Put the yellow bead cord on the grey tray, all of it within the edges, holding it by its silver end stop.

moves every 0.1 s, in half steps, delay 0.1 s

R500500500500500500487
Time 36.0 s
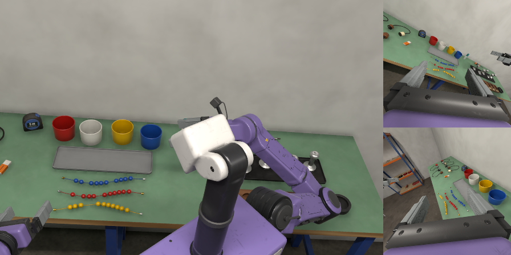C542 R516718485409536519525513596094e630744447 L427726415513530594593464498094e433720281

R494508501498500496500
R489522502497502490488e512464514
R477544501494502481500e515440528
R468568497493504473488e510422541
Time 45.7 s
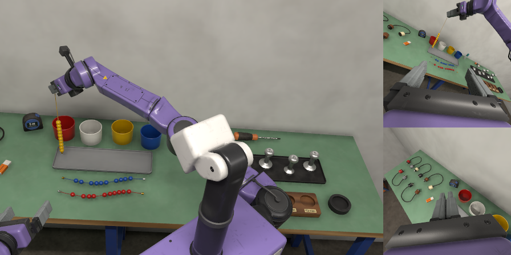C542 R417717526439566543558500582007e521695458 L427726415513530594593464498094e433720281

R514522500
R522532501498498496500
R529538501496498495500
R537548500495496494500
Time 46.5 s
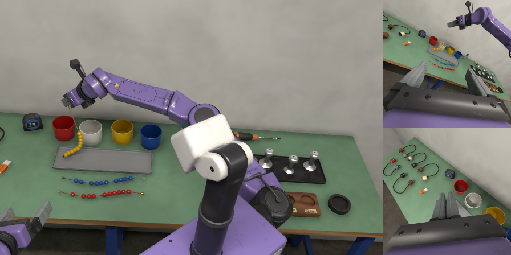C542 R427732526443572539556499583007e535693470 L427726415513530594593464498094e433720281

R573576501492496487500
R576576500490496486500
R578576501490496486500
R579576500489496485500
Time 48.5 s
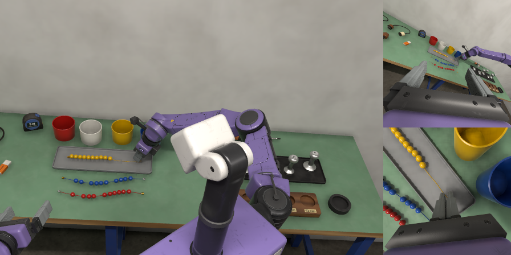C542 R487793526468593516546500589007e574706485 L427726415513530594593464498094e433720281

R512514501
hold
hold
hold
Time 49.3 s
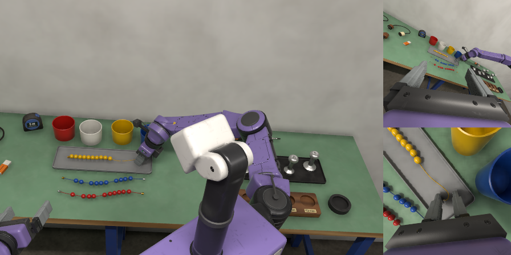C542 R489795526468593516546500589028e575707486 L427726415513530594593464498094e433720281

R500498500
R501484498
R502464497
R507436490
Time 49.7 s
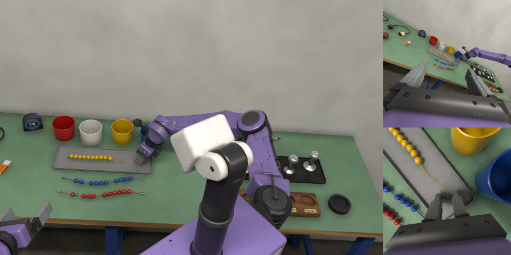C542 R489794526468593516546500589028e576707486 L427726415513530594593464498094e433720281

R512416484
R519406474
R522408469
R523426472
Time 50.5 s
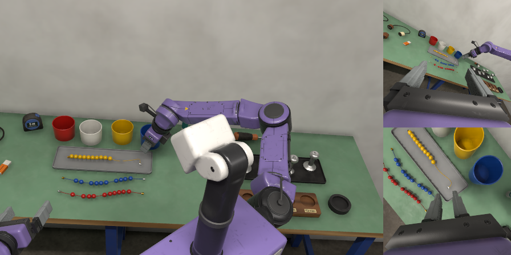C542 R495770519468593517546500589028e588695483 L427726415513530594593464498094e433720281

hold
hold
hold
hold
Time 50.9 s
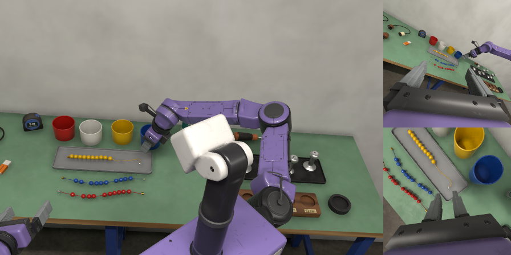C542 R494770519468593516546500589028e588695483 L427726415513530594593464498094e433720281

hold
hold
hold
hold
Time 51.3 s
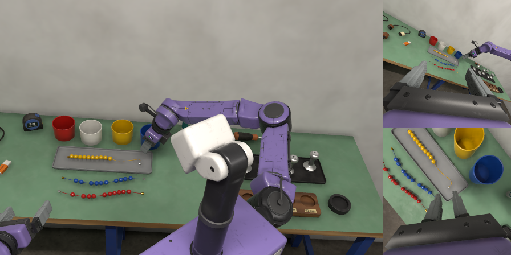C542 R494770519468593516546500589028e588695483 L427726415513530594593464498094e433720281

done
